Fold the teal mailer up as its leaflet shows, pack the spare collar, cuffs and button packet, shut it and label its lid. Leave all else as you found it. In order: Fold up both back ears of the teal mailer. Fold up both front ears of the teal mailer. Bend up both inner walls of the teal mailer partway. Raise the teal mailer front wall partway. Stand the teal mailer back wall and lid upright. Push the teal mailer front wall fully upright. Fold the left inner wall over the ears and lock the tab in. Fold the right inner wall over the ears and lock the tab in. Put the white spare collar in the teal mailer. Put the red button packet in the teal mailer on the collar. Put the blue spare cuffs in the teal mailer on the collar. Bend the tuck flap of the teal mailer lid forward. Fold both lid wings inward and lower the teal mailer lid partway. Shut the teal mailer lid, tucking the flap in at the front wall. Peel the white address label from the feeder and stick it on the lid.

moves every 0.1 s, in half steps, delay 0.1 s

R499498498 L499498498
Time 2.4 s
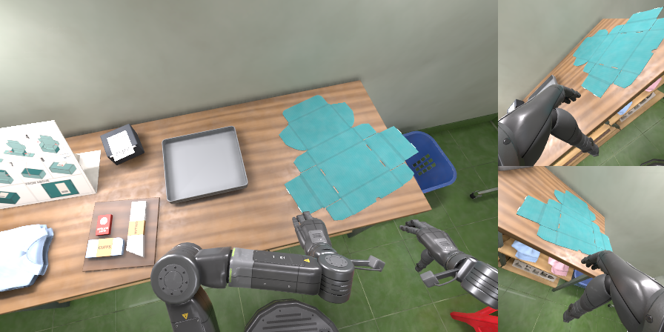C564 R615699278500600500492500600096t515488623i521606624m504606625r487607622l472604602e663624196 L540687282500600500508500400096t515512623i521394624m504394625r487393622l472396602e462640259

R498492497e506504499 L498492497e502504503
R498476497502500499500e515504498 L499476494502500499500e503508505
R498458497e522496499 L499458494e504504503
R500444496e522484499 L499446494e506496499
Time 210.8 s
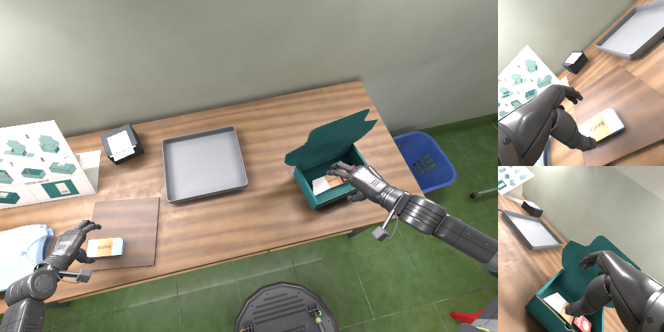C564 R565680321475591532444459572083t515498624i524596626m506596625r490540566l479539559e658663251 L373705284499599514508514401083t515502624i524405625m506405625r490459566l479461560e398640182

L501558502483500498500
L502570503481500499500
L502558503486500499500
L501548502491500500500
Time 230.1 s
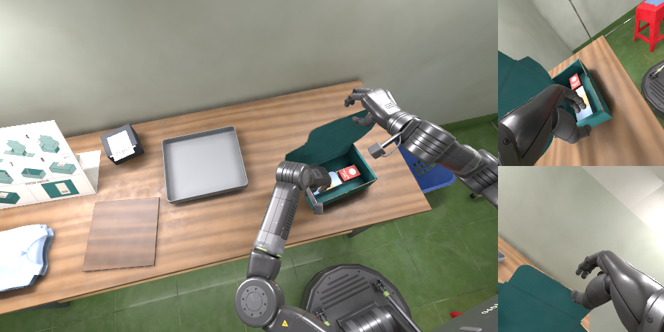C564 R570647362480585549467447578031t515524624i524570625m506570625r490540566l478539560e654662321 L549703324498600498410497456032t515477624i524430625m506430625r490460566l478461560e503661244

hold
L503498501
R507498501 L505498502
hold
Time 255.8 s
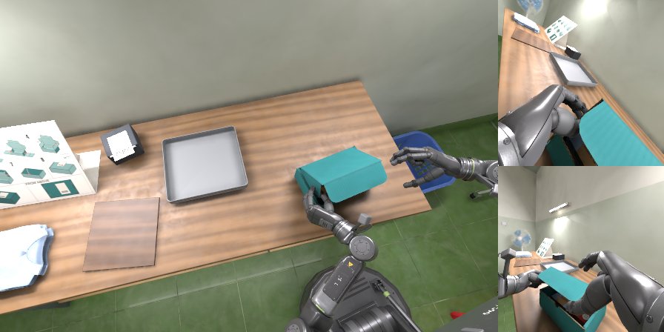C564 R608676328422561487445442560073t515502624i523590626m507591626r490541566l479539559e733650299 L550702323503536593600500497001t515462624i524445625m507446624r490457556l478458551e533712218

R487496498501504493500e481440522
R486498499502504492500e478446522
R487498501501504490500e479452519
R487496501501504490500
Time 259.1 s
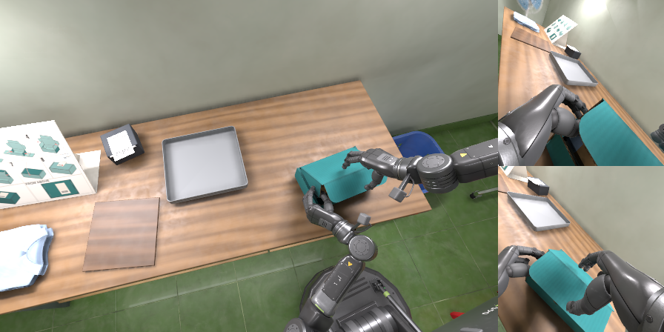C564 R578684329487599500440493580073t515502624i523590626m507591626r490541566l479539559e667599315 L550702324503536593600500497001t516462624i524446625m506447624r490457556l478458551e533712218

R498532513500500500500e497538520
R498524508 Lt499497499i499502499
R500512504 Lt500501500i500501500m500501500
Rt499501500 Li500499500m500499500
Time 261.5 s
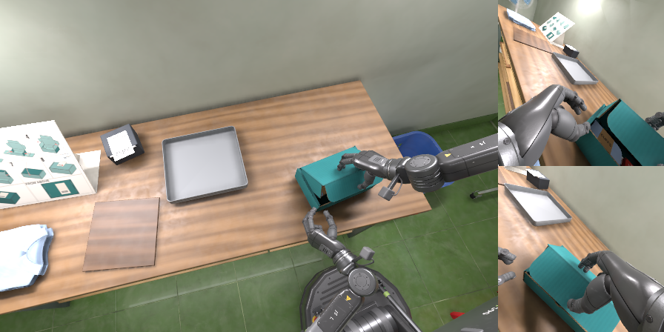C564 R577690331487599499440493580067t515506625i524589625m507588625r490541561l479540555e667605318 L550702304514536592599501484021t515471624i523435625m506435625r490460565l479461559e521707198

Rt499500500i500499500r500500502l501499502 L469478502502534520500e425418464
Rr500500502 L478482506503536521500
Rr500500502l501499502 L481480511503536521500
L481478511505536520500
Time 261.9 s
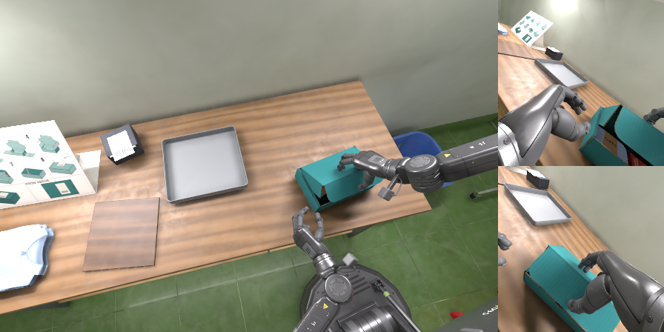C564 R577690331488599499440493580067t514505625i524589625m507587625r490541562l479539556e667605318 L543698304532539586590514460023t515472624i523434625m506435625r490460566l479461560e503687189

Rr500500501l500500501 L482478513505534520500
Rl500500501 L483480510503536521500
Rt500499500r500500501 L484480512503536521500
L484480512503536521500
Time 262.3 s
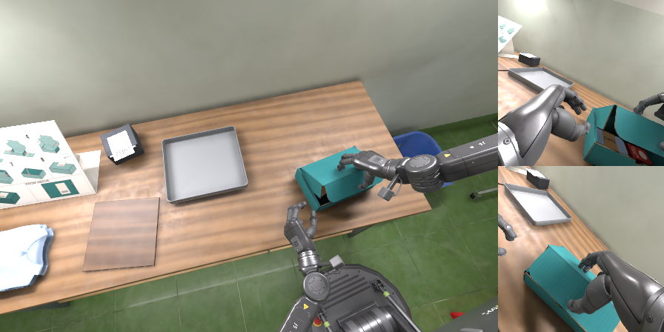C564 R577690331488599499440493580067t514505625i524589625m507587625r490541564l479539558e667605318 L540695306547543577575527440023t515472624i523434625m506435625r490460566l479461560e497675186

L484478512505534520500
L484478512505536520500
Rm499500500 L484478512505536520500
L486480512505536520500
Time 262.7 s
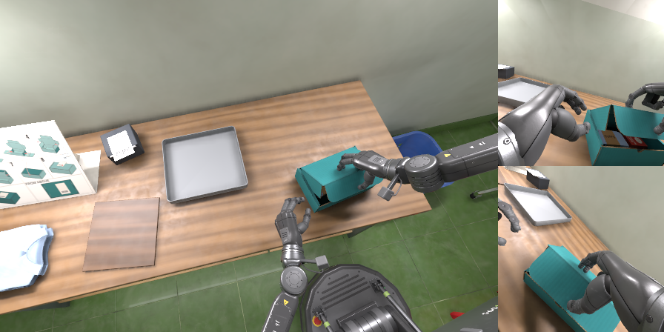C564 R577690331488599499440493580068t514505625i524589625m507587625r490541564l479539558e667605318 L536691308558548566554538425023t515472624i523434625m506435625r490460566l479461560e493667186

L486478512505534520500
L486478512503534521500
Rm501500500 L485478513504536523500
L486478512504536523500
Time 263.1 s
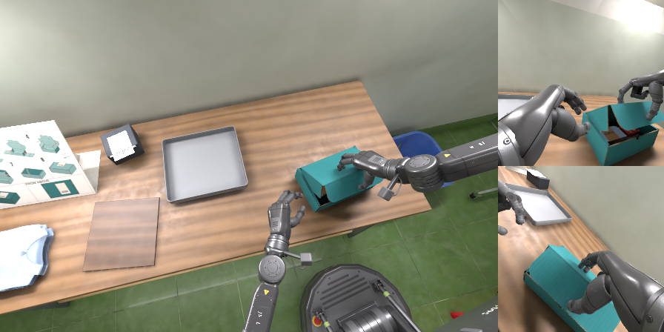C564 R577690331488599499440493580068t514505625i524589625m506587625r490541564l479539558e667605318 L533687310564556553529546416023t515472624i523434625m506435625r490460566l479461560e491660191

L487480514503536521500e495494535
L490478515503534521500
L491480517503534521500
L493478520504534523500
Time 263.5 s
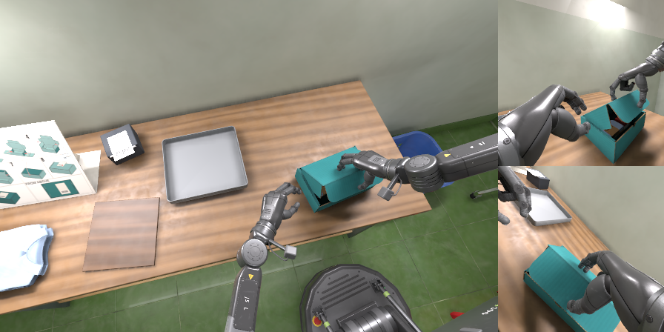C564 R577690331488599499440493580068t515504625i524589625m507588625r490541564l479539558e667605318 L530684312566565538500550414023t515472624i523434625m506435625r490460566l479461560e490659199

Rt500501500 L495482524504534523500
L497484527505532525500
L502486531505532525500
L509488541505530529500
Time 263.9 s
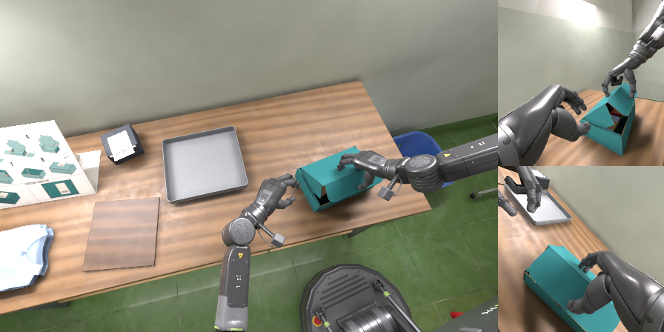C564 R577690331488599499440493580068t515505625i524589625m507588625r490541564l479539558e667605318 L528682317562574525473550418023t515472624i523434625m506435625r490460566l479461560e490659211

L520492555504526532500
L528498569506522536500
L535502579506520536500
L540504583507518537500
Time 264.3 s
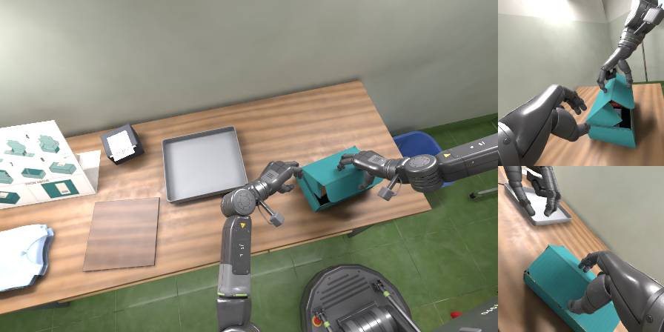C564 R577690331488599499440493580068t515505625i524589625m507588625r490541564l479539558e667605318 L531682328549586517448544427023t515472624i523434625m506435625r490460566l479461560e494657230

L541504585507516537500
L543508584507516537500
L546512586507516537500
L556522579504514532500
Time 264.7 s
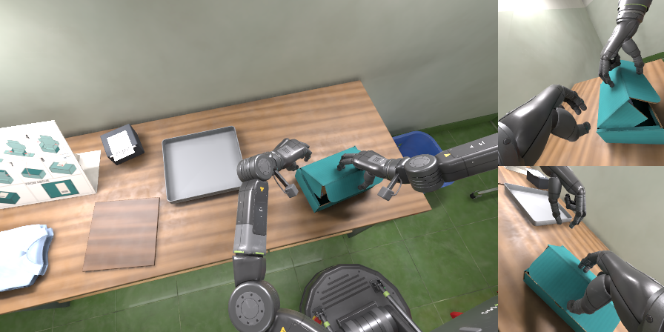C564 R577690331488599499440493580068t515504625i524588625m507588625r490541564l479539558e667605318 L538684346528595516430532436023t515472624i523434625m506435625r490460566l479461560e505652250

L568536567499510526500
L577550555496504521500
L579556547494502517500
L563544534494500510500
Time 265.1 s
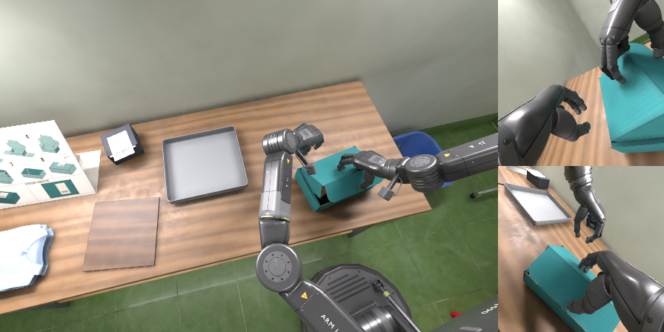C564 R577690331488599499440493580068t515505625i524588625m507588625r490541564l479539558e667605318 L551692359512598513422518440023t515472624i523434625m506435625r490460566l479461560e519651265

L535524517
hold
hold
hold
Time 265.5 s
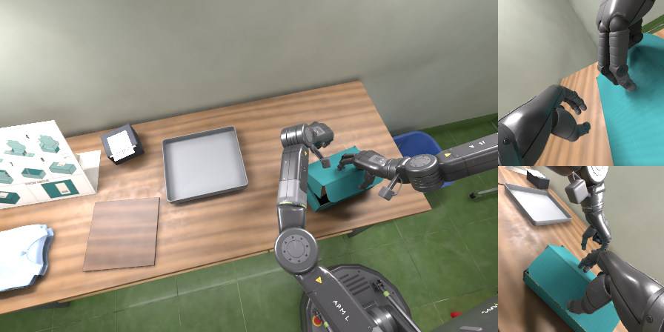C564 R577690331488599499440493580068t515505625i524588625m507588625r490541564l479539558e667605318 L557697363509599511421514440023t515472624i523434625m506435625r490460566l479461560e523651268

hold
hold
L512524500
L521550504501498502500
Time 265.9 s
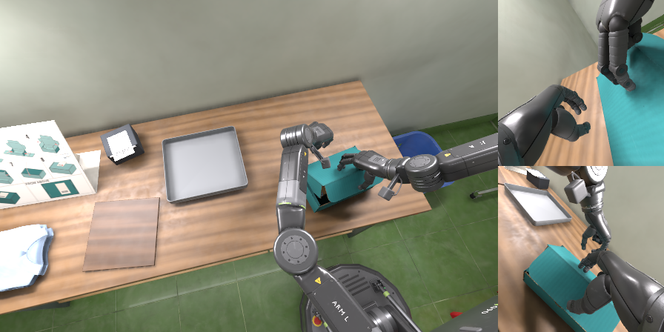C564 R577690331488599499440493580068t515505625i524589625m507588625r490541564l479539558e667605318 L557698363509599511422514440023t515472624i523434625m506435625r490460566l479461560e523652268

L527566503
L523558501500498500500
L518550492
R502500499t499503500m500499500 L511538487
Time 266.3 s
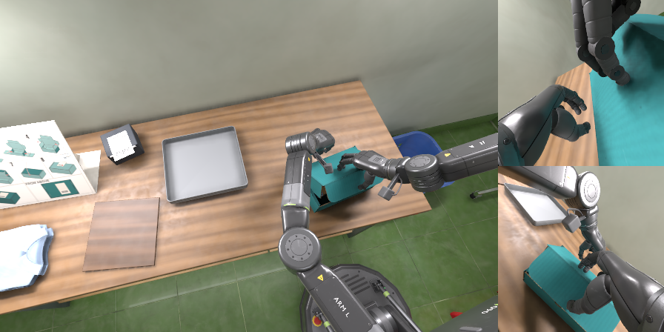C564 R577690331488599499440493580068t515505625i524589625m507588625r490541564l479539558e667605318 L561710363509599511422514439023t515472624i523434625m506435625r490460566l479461560e526658269

R502510503508498507500t499507500i500496500m500497500r500500499l500500499 L505522488
R503520505519498513500t499508500r500500497l500500498
R504526507527498519500t499508500i500496500m500496500
R506522506532500523500t499508500i500496501m499496500r500500497l501501498 L503500496t501501500
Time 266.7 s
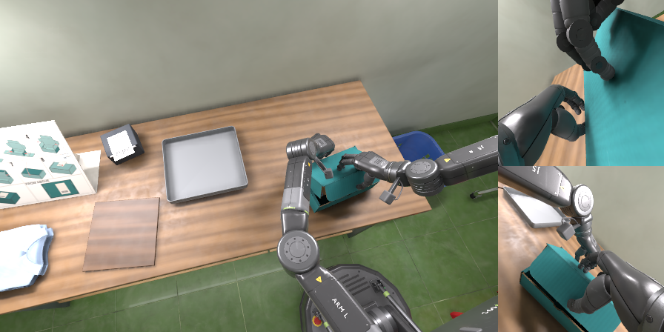C564 R577693332480598509440481578062t515508625i524586625m507585625r490541562l479539556e669611320 L562713362509599511422514439022t514471624i523434625m506435625r490460566l479461560e526660268

R507520508533500525500t498507500i500495501m500496500r500500497l501501498
R506518506535500526500t498506499i500495500m500496499l500501498e514570520 Lt501502500e500500500
R505524502534500524500t500507499r499501499l500501498e505576518 Lt502502500
R508532493529500523500i499497500m500498500r499501499e512590516
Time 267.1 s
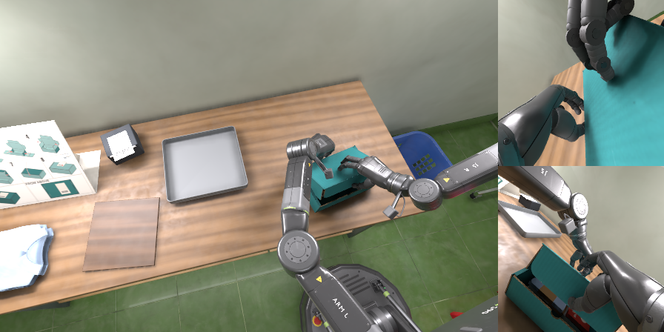C564 R577696334465589530446454570055t515510624i524580625m507580624r490541558l479540554e672624325 L562713362509599511422514439022t513471624i523434625m506435625r490460566l479461560e526660268

R508534491511500512500t500507500e518578511
R506518494502500503500t500509500i500497500m500497500 Lt503503501
Rm500497500r500500501 Lt503503501
R500502500t500509500i500497500m500496500 Lt503503501
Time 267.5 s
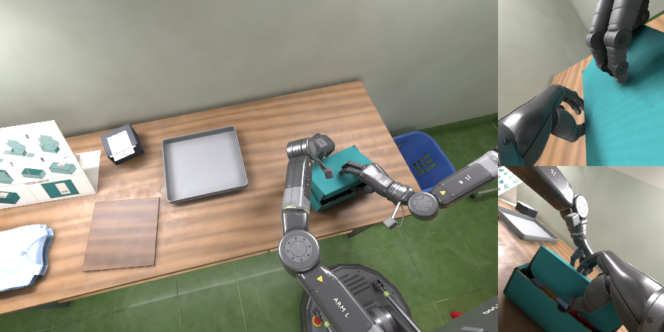C564 R578700333461586534447449568051t515512624i524578626m506578625r490542557l479541553e673633326 L562713362509599511422514439023t514472624i523434625m506435625r490460566l479461560e526659268

R499498498500500500500t500509499i500497499 L501498497
hold
Lt504502500
L501498497
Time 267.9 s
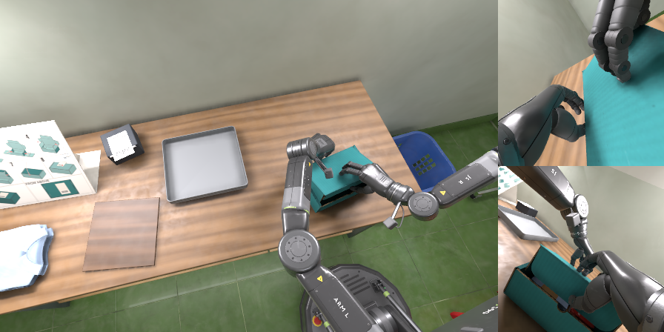C564 R578700333462586534447449568048t516514624i524577625m507577625r490542558l479541553e673633326 L562713362509599511422514439024t515473624i523434625m506435625r490460566l479461560e526659268

hold
Lt503501501
R501502497497500499500
R502508495495500498500 L500498496t502500501
R502508495495500498500
hold
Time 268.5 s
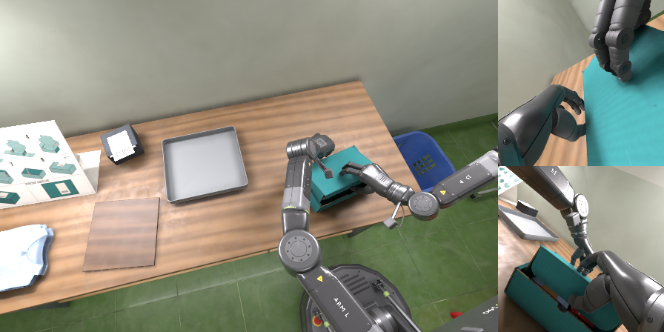C564 R578701332462587533447451569048t516515624i524578625m507578625r490542558l479541553e674633326 L562713362509599511422514439024t516473625i523434625m506435625r490460566l479461560e526659268

Rt500506500m500496499 Lt502500500
R499504498
hold
R499502498495498496500
R501502497483498487500
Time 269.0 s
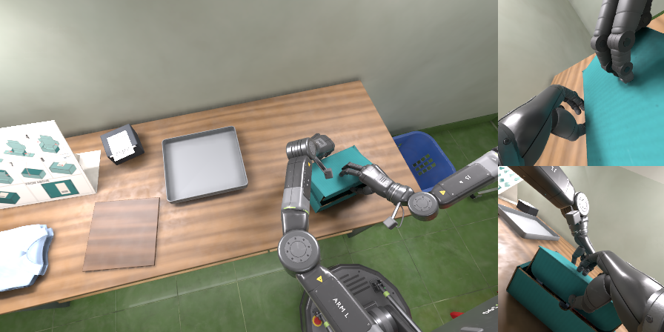C564 R578701332462587532447451570048t516514624i524578625m506578625r490542558l479541553e674633326 L562713362509599511422514439023t516472625i523434625m506435625r490460566l479461560e526659268

R503502496474496478500t500504500i500498500m500498500e494450494 Lt501500499
R503504496467496475500t500501500i500499500m500499500
R503506494466496473500t499499500i500501500m500500501
R502508492466498473500t499499500i500502500m500501500 L501498497
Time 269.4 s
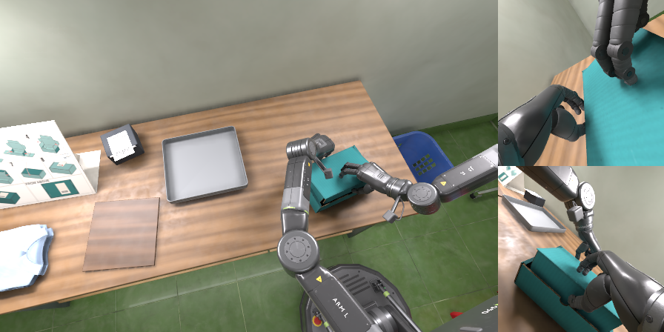C564 R579702331474595516440472575050t516513625i524577625m507579625r490542558l479541553e672623324 L562713362509599511422514439022t515471624i523434625m506435625r490460566l479461560e525660268

R500514488466500473500
R499518489468502477500t500498500i500502500e466476492
R499518489472500479500t500496500i500504500m500502500e476496498 Lt501501501
Ri500504500e487506501 Lt499501500
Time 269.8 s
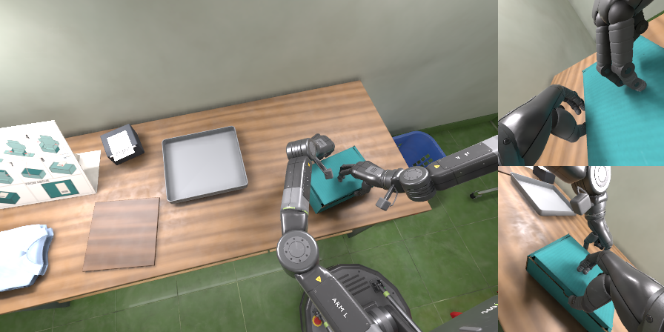C564 R580705329491599495438498578053t516512625i524579625m507582625r490542558l479541553e667617323 L562714362509599511422514439023t516472624i523434625m506435625r490460566l479461560e526659268

R502506495493500495500 Lt499500500
hold
hold
R502484495 L496466500
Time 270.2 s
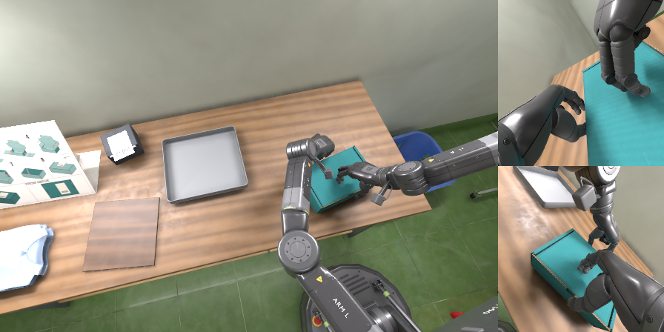C564 R580706328495599490437505578059t515509625i524583625m506584624r490542558l479541553e666617323 L562714362509599511422514439023t515473624i523434625m506435625r490460566l479461560e526659268

R503464494 L491436500500498500500
R510448497r500499502l500499501 L488416502502496499500
R519446501i500501500r500500503l500500502e525464488 L487418498
R536454512r500500504l500500503e541466488 L477420488502498499500
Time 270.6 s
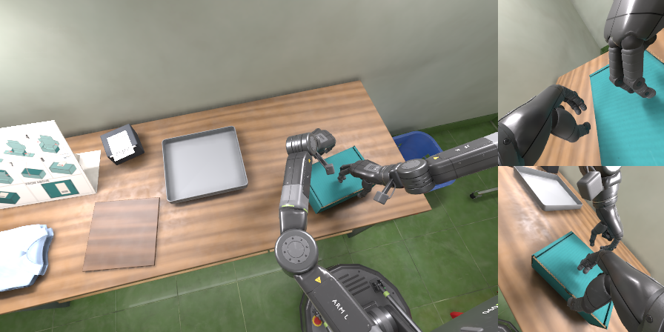C564 R581699328495599490437505578059t516509625i524583625m507584625r490541559l478540554e670612321 L560702362509599512423514438023t515473624i523434625m506435625r490460566l479461560e522652267

R550462520r500500504l500500503 L465426471503498496500
R562470529r500500502 L447438452506498494500
R562474529r500500502l500500502e572504494 L439456433507500492500
R563474531t499501500r500500502e579516494 L432466424507500492500
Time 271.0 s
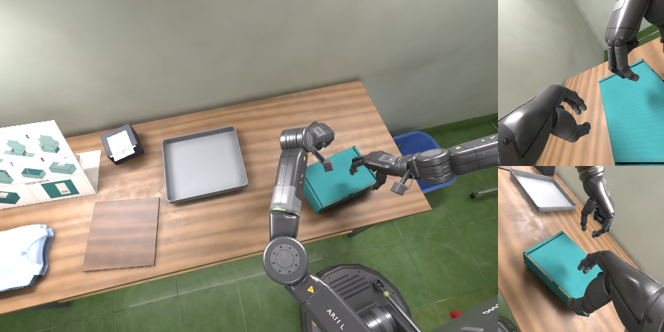C564 R591692332495599490437505578060t516509625i524584625m507584625r490541563l478540557e683609319 L552689356511598515424518437023t515473624i523434625m506435625r490460566l479461560e511648258

R559476527l500500501 L434472427506500490500
R539484517 L457482453
R517494506r500499501 L484492479
R503498501l501499501
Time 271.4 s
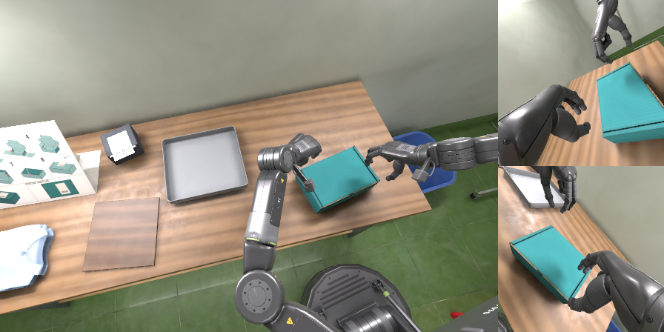C564 R600688337495599490437505578059t515510625i524584625m507584625r490541565l478540558e693611318 L542684344516597519426524438023t515473624i523434625m506435625r490460566l479461560e502649247

L500498500500500500500
hold
B501502499
B503510497
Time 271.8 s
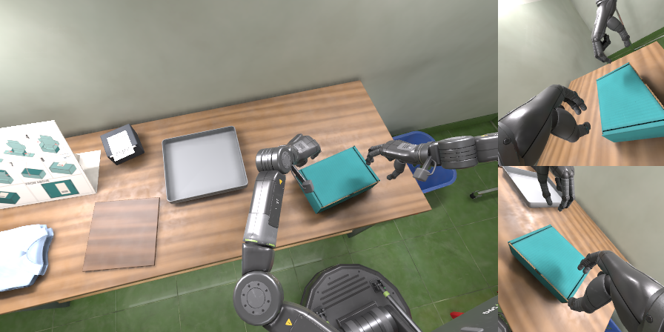C564 R600689337495599490437505578059t515510625i524584625m507584625r490540566l479539559e692610318 L542684344516597518425524438023t515473624i523434625m506435625r490460566l479461560e502649247

B506521494
B509532491
L491502496 B512542488
B514551485
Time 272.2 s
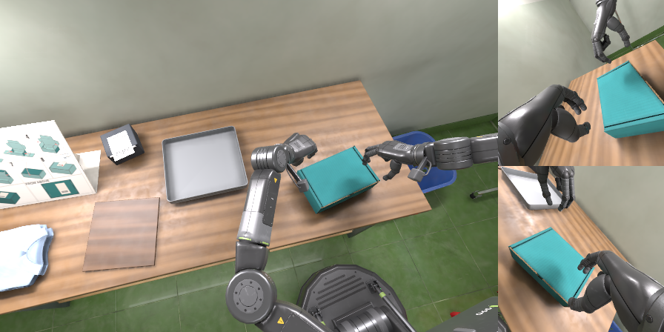C564 R594689337494599490439505579059t515510625i524584625m507584625r490540566l479539559e682610315 L535684345516597518424524439023t515473624i523434625m506435625r490460566l479461560e490649248

B516557483
B518562481
B519564480
B520566480
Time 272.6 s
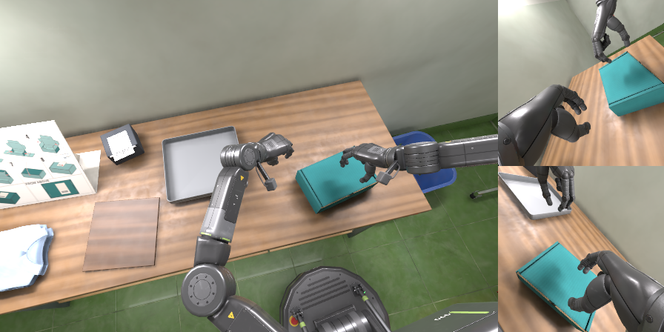C564 R574689335494599490443505582059t515510625i524584625m507584625r490540566l479539559e662611309 L516684346518597517421524443023t515473624i523434625m506435625r490460566l479461560e466649253

B519564481
B518561482
B516556483
B514549486
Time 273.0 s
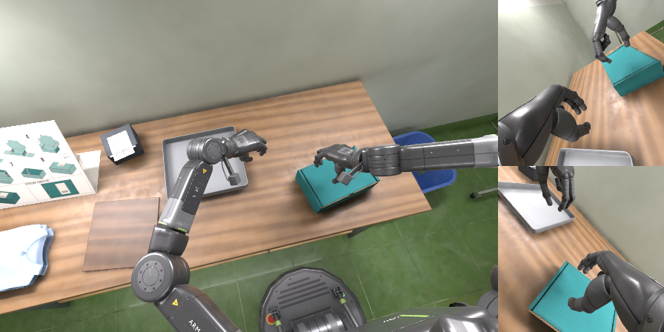C564 R553689335494599490448505585059t515510625i524584625m507584625r490540566l479539559e640610304 L496684350519597516418524448023t515473624i523434625m506435625r490460566l479461560e442649259

B512540488
B509529491
B505519494
B502508498
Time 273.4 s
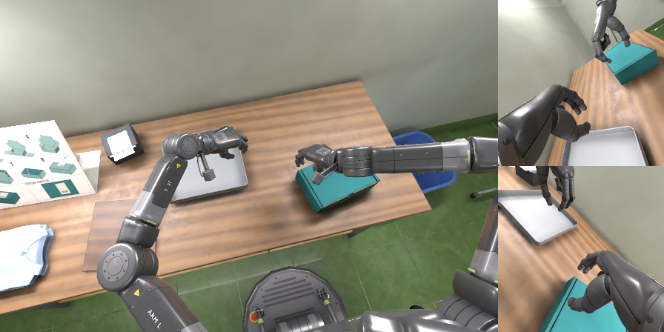C564 R541689336494599491451505587059t515510625i524584625m507584625r490540566l479539559e629611302 L484685352519597515417525450023t515473624i523434625m506435625r490460566l479461560e429649262

hold
hold
hold
hold
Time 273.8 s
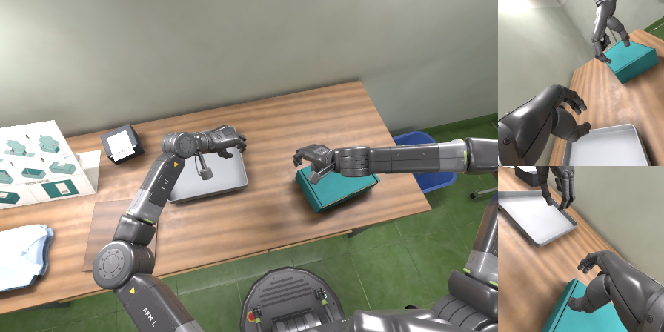C564 R541689336493599491451505587059t515510625i524584625m507584625r490540566l479539559e629610302 L485684352519597516416524451023t515473624i523434625m506435625r490460566l479461560e429649262

hold
L499498498
hold
hold
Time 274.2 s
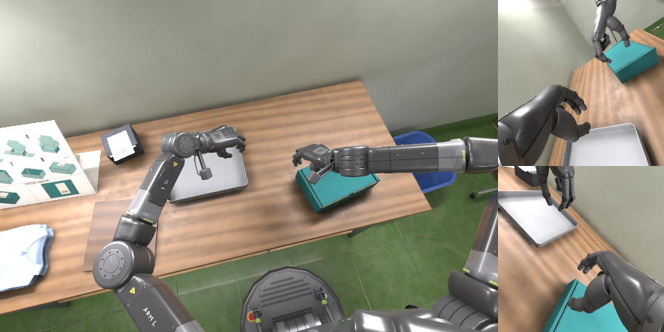C564 R540689336493599491451505587059t515510625i524584625m507584625r490540566l479539559e628610303 L484684352519597516417524450023t515473624i523434625m506435625r490460566l479461560e429649262

R513494499505498502500t500502500i500496501m500498501 L466500496508486498500t500501500i500499500m500498500e473516472
R525492500509498504500t500504500i500494501m500496501 L431504495513470495500e452518447
R531492498512498505500m500495500 L407510493518462495500
R530486499512496505500t500504500i500495500m500495500 L409502494519462494500
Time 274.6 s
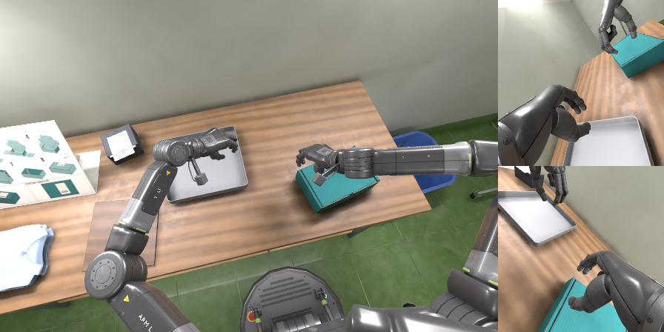C564 R544688336491600496450499586052t515513625i524579626m507580626r490540566l479539559e634612300 L473685352518595526426530440025t515473624i523433625m506433625r490460566l479461560e422651254

R531490498512496505500t500504500i500494500m500495500 L411508493519462494500
R533492502512496505500t500504500i500494500m500495500e545524482 L410508496519462494500
R533492502512496505500t500504500i500494500m500495500e546532481 L413510496518462495500
R533492502512496505500t500505500i500494500m500495500e546534479 L411508497518462495500
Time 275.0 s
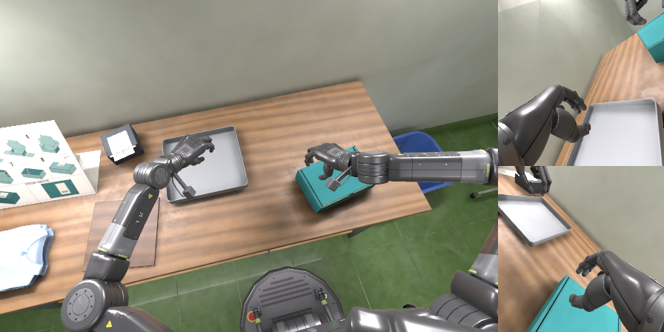C564 R550686337488599503447491584041t515517625i524572626m507574625r490540566l479539559e643617296 L455687352513590542445542428026t515473624i523433625m506433625r490460566l479461560e414653240

R532490500512498505500t500505500i500494500m500495500 L413508496518462495500
R530490499511498503500t500505500i500494500m500495500 L416506497518462495500
R525492500508498502500t500506500i500493500m500495500 L434506496513470495500
R518496499505498502500t500506500i500493500m500495500 L458502499511480496500
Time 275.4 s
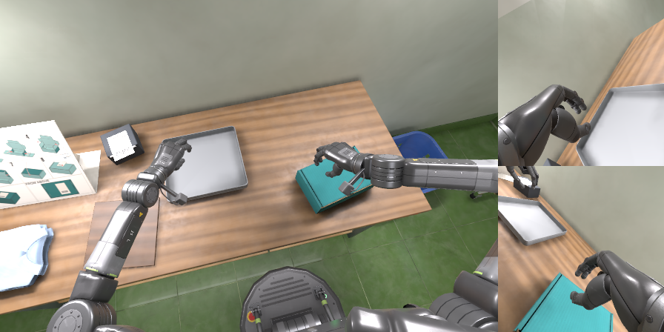C564 R555685338486598510446484583030t515522625i524565626m507569625r490540566l479539559e649620293 L440688352505585553464551422026t515473624i523433625m506433625r490460566l479461560e412652233

R514496501505498502500t500506500i500493500m500495500 L470502501508486498500e502542483
R513496499505498502500t500506500i500493500m500495500 L472502500506488499500e511578482
R513496499504498503500t500506500i500493500m500495500 L467502498506486499500e520600482
R515494498506498503500t500506500i500493500m500495500 L457500497510482497500e529606482
